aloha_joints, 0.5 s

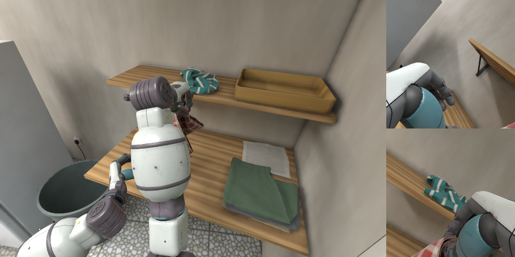R joints 59 12 -16 114 -1 -89 21, 816 -160 1164, 44 -6 -89, 89 -7 45, 1, tips 22 49 152, 30 70 154, 6 71 154. L joints 29 4 -44 112 -63 -74 141, 680 -28 969, 94 -27 -22, -29 -96 -6, 40, tips 21 -28 153, 30 -89 154, 6 -88 154. Torso joints 501. Base. Camera 246 -393 1504, 78 26 -57, 33 -94 2
[0.499, 0.078, -0.760, 1.950, -1.105, -1.298, 2.461, 0.34, 0.021, -0.028, 0.153, 0.030, -0.089, 0.154, 0.006, -0.088, 0.154, 1.032, 0.211, -0.279, 1.985, -0.015, -1.545, 0.361, 0.01, 0.022, 0.049, 0.152, 0.030, 0.070, 0.154, 0.006, 0.071, 0.154, 0.501, 0.000, 0.000, 0.000]

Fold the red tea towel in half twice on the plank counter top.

[0.493, 0.040, -0.755, 1.929, -1.124, -1.315, 2.518, 0.42, 0.021, -0.023, 0.154, 0.030, -0.093, 0.154, 0.006, -0.093, 0.154, 1.064, 0.226, -0.307, 1.972, -0.011, -1.582, 0.396, 0.00, 0.023, 0.058, 0.148, 0.029, 0.063, 0.151, 0.006, 0.068, 0.153, 0.502, 0.000, 0.000, 0.000]
